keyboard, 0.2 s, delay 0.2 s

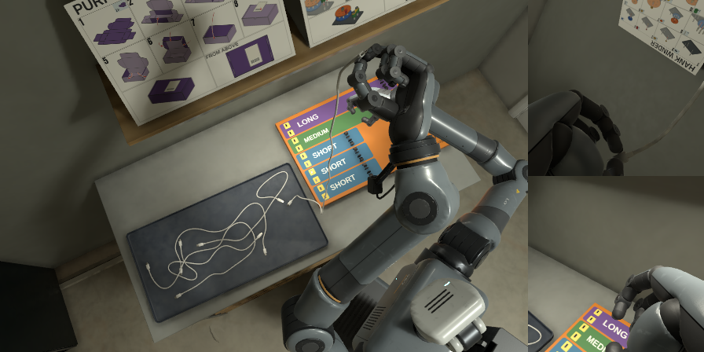R 229 1210 551, -38 87 -32, -65 0 76, 13, tips 17 26 108, 26 67 109, 6 44 75, -13 40 67. L 106 506 323, -73 -33 59, -63 0 -78, 0, tips 17 -35 108, 25 -55 109, 6 -45 63, -14 -43 56. Base. Camera 1508, -5 96 29, 100 5 0

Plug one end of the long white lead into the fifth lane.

L> a10 r21 s9 i1 q1 j1 thumb 0 5 2 index 1 -4 3
